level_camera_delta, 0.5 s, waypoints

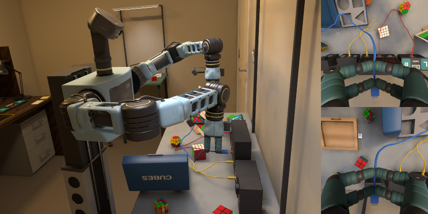R 143 468 829, -8 100 1, 15 1 99, 0, tips 19 -5 109, 19 7 109, -19 6 109, -19 -7 109. L 207 357 1144, 0 100 0, 19 1 98, 0, tips 19 5 110, 19 -7 110, -19 -6 109, -19 7 109. Base. Camera 701, -2 32 95, 100 8 0

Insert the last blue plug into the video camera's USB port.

R509627496499504502500t500508493i500487489m500489491r500511491 L500500500500500500500t500495496i500507495m500505496r500495496 B500500500
